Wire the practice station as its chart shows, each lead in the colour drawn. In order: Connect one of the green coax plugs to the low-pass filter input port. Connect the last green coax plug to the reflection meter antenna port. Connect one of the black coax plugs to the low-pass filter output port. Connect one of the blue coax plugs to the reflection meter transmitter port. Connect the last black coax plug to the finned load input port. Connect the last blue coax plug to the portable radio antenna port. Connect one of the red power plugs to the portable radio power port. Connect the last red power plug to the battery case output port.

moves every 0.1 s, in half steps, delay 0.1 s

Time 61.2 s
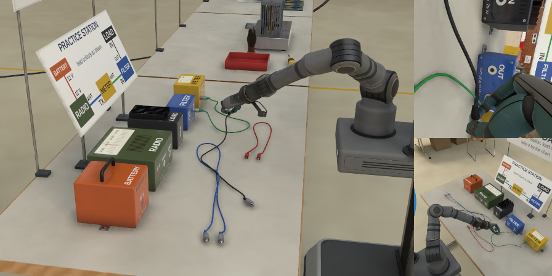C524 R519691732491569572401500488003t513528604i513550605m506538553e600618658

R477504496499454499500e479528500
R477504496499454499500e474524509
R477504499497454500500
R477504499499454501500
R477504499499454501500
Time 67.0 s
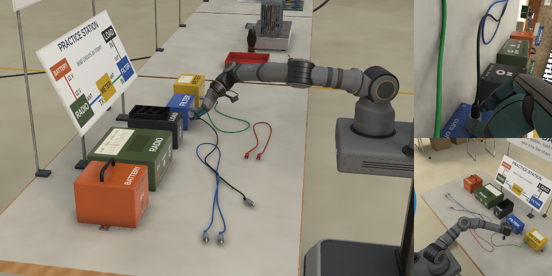C524 R489696731429569512483500401003t514529604i513551605m506538553e575644695

R515476498t500499500i500502500
R534464495t500499499
R549460493t500497500i500504500m500500501
R563460489t499492500i500507500m500498503
R569466489m500497505
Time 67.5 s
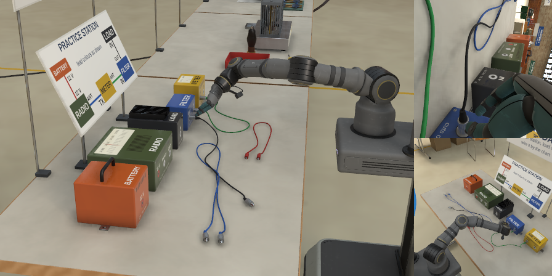C524 R494690730429569512483500401007t514527604i513554606m506538553e576639690

R557476489t499494501m500499506
R541486493m500500505
R521492497m500501505
hold
hold
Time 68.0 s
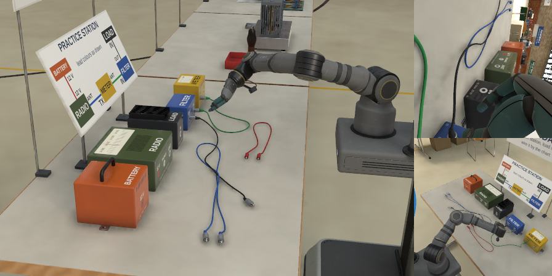C524 R505685728429569512483500401017t513519605i513560606m506536560e579633683

hold
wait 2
B500502500
B500509500
B500519500
B500530500
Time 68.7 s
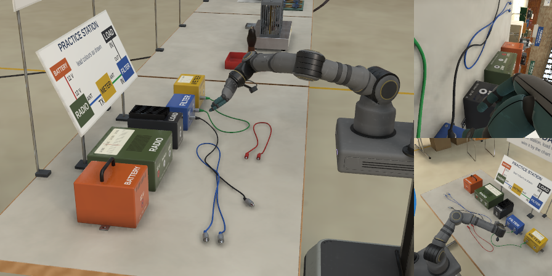C524 R505685727429569512483500401017t513519605i513560606m506536562e579633682

B500540500
B500549500
B500556500
B500562501
R500500500 B500567501
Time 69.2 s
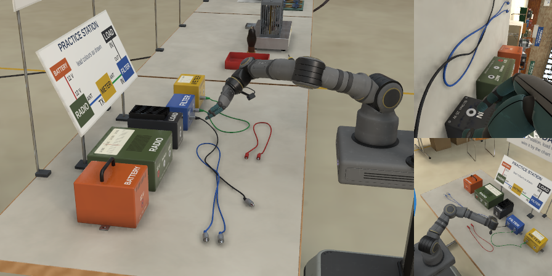C524 R501685706429569512483500401017t513519605i513560606m506536562e575633661

B500570500
B500572500
B500572500
B500570500
B500567500
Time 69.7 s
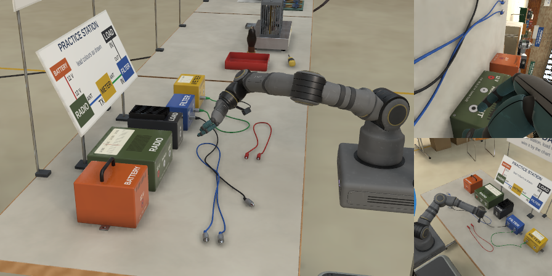C524 R495685670429569512484500401017t513519605i513560606m506536562e569633625

B500563501
B500557501
B500549500
B500540500
B500531500
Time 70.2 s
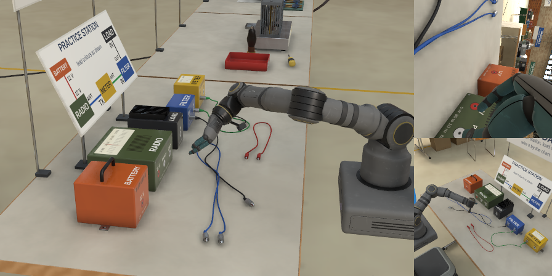C524 R490685639429569512484500401017t513519605i513560606m506536562e564633595

B500521500
B500511500
hold
hold
hold
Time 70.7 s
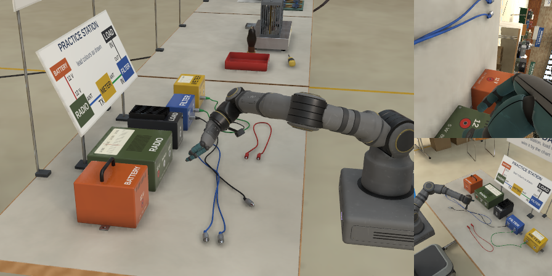C524 R488685630429569512484500401017t513519605i513560606m506536562e562633585

hold
R503500487
R507502474500502497500
R509502460498508490500
R507502456494516479500
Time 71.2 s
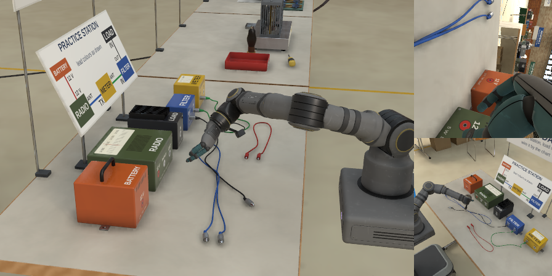C524 R489685628429570512483500401017t513519605i513560606m506536562e562633583

R505502451494522471500
R505502451492526466500
R507502450489526467500
R505502451487528467500
R505502451487526467500
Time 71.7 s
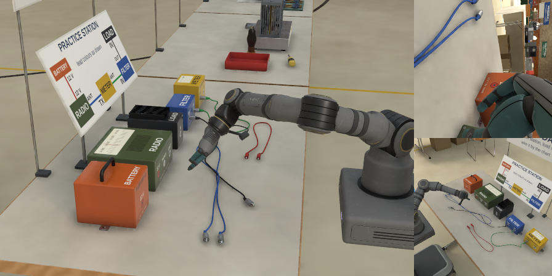C524 R491687617448583518468500405017t513519605i513560606m506536562e567630573

R505502451485526468500
R505502451484526470500
R507502453482528468500
R506504454481526470500
R506504454480526471500
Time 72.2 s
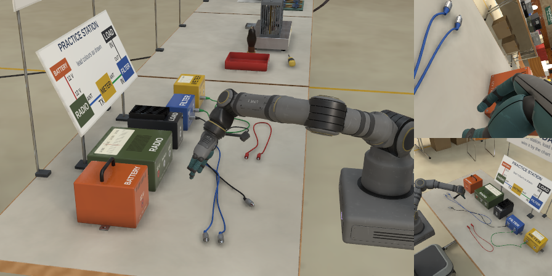C524 R493688606474595516448500414017t513519605i513560606m506536562e570629568

R506504454478526473500
R506504454478526473500
R507504456476526473500
R507504456474526475500
R508504454474526475500
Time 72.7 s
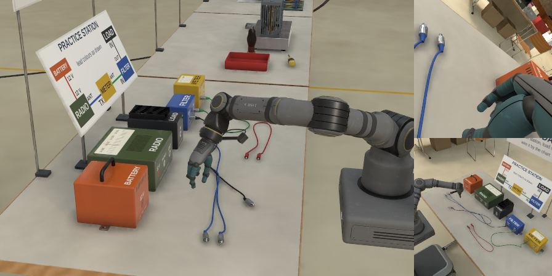C524 R495689595497600502432500427017t513519605i513560606m506536562e571629566

R508506454475526477500
R507506456473526479500
R509506457470528479500
R509506457470526479500
R510508455469526481500
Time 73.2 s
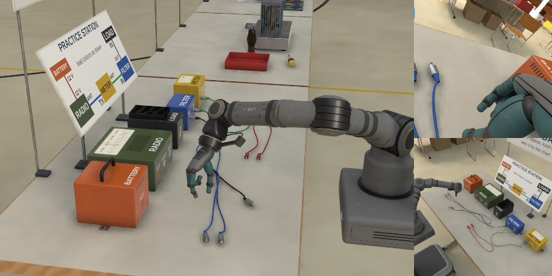C524 R497690583513597480418500442017t513519605i513560606m506536562e572628566

R509508457469526483500
R510508458469526483500
R511508457468526485500
R511508457468526488500
R511510457467526489500
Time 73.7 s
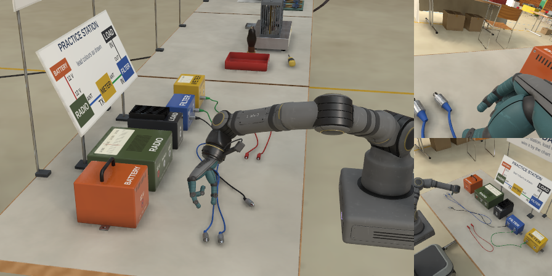C524 R500692572520587454408500461017t513519605i513560606m506536562e574627565

R510512458467526489500
R510516458465526491500
R512520460467528492500
R508532467468526493500
R503540476471524496500
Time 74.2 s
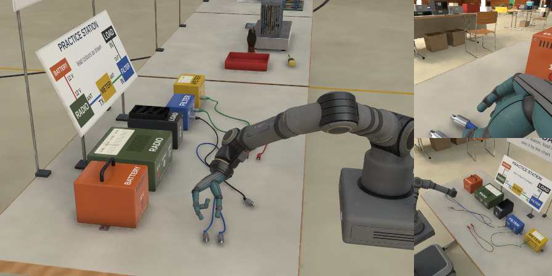C524 R502695561514570430402500480017t513519605i513560606m506536562e576625563

R490548481480516498500
R482544481
R482532484
R488518492
hold
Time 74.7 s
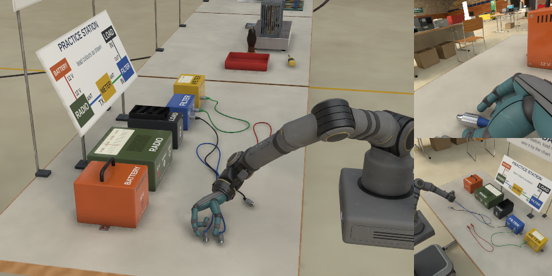C524 R500703556507559420400500491017t513519605i513560606m506536562e573630563

hold
R500502500
Rt499500499
hold
Rt499505500i500497500
R500500500i500495500
R501500499i500494500
Rt499505500i500494500
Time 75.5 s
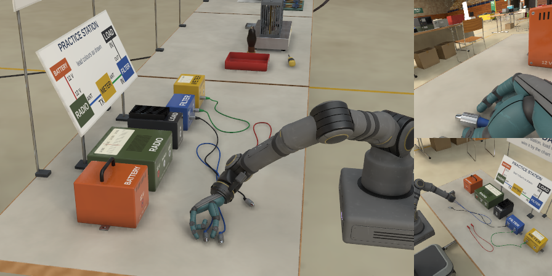C524 R499704555506559420400499492014t514521605i513558606m506536562e573631563

Rt499505500i500494500
Rt499505500i500494500
Rt499506500i500493500
Rt499502499i500495499
R500498503t500511497i502489496m500500499
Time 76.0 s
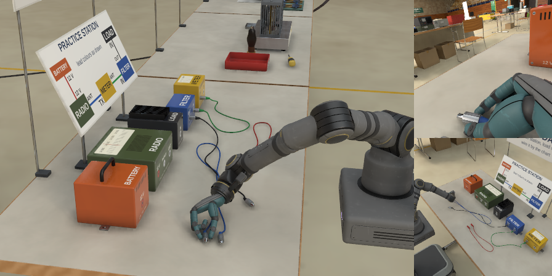C524 R499704555506559420400499492005t514526605i513551606m506536562e573631563

R500486503t501520492i503480491m500500497
R499472501t502527488i505475487
R490456502500512500500t502520492i501482492m500500497
R480448504499524499500t504511496i496489495m500500497
R466450508499534499500t507511497
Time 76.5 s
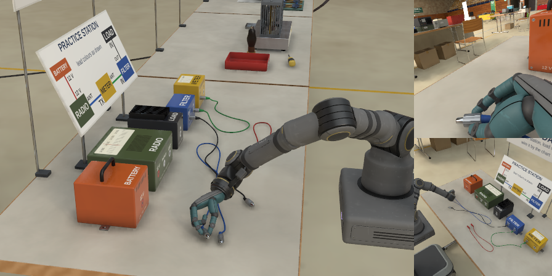C524 R498700555505560420400499493002t509528604i515549606m506536559e575628562

R454456510500538500500i501489496m500500497
R444468512500540500500
R438474512500540500500t502514496i502488496m500500497
R438480512500540500500t501517494i503485494
R441482512501538501500t501519493i503483493m500500498
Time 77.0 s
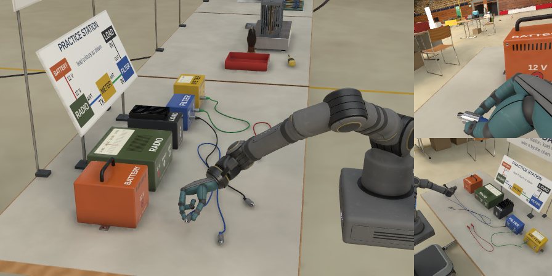C524 R488691557483559421402500522004t515527605i513550605m506537555e579623561

R455488508501530501500t501521492i503480491m500501498
R468492506499520501500t502523491i504478490
R483496504499512501500t502521492i503479491
Rt502513496i499486495
R499498501t502511496i501489496
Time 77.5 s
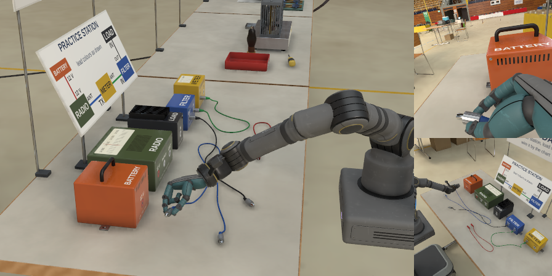C524 R477689559466559427409500542003t514528605i514550605m506538553e580623559

hold
Ri502488496
hold
hold
B500498500
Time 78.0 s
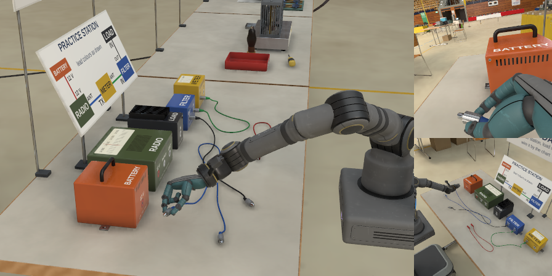C524 R477689559466559427409500542004t515527604i513550606m506538553e580623559

B500493500
B500485500
B500476500
B500468500
B500460500
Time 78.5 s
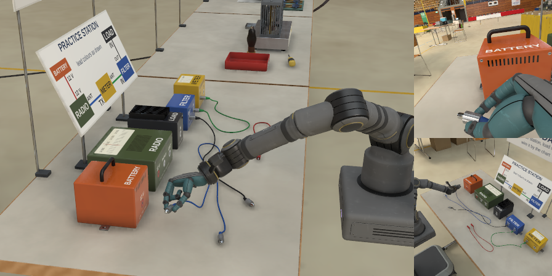C524 R478689564466559427409500542004t515527604i513550606m506538553e581623565

B500453500
Rt500511497 B500447500
B500442499
B500437499
B500432500
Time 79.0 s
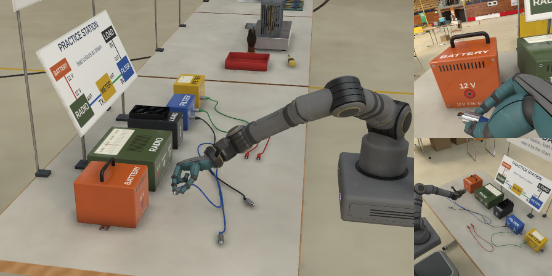C524 R482689589465559427410500543004t515527604i513550606m506538553e585623589

B500429500
B499426500
B499425499
B500425500
B500426500
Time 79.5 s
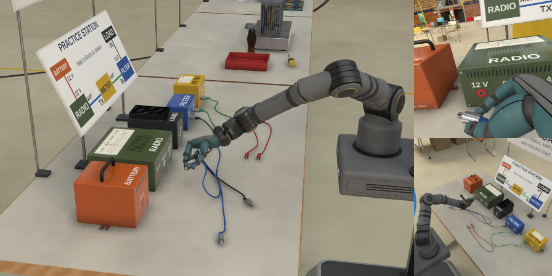C524 R489689625465559427410500543004t515527605i513550606m506538553e592623625

B500427500
B500429499
Rt499512496 B500433499
B500437500
B500443500
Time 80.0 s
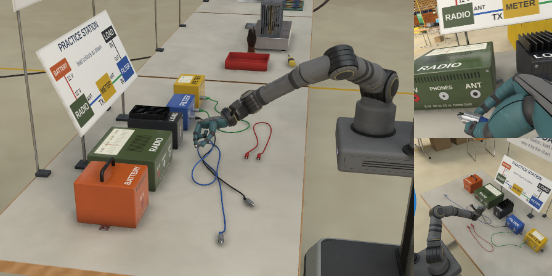C524 R495689662465559427410500543004t514527605i513550606m506538553e598623662

B500448500
B500455500
B500462500
B500470500
B500477500
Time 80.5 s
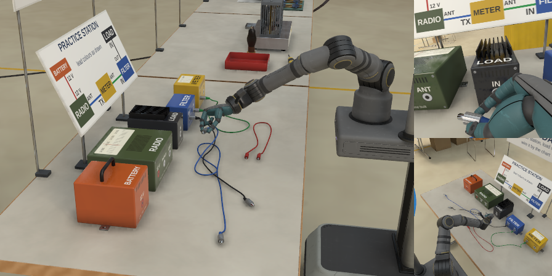C524 R499689688465559427410500543004t513527604i513550606m506538553e602623687

B500485500
hold
hold
hold
R502500515 B500499500
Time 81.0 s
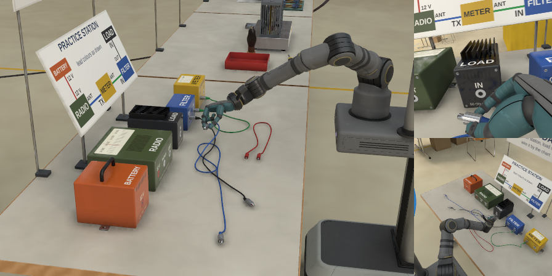C524 R501689694465559427410500543004t513527604i513550606m506538553e604623694

R505500537500502500500
R510500567500514500500
R514502590500528500500
R518504607500538500500
R519504618501544499500
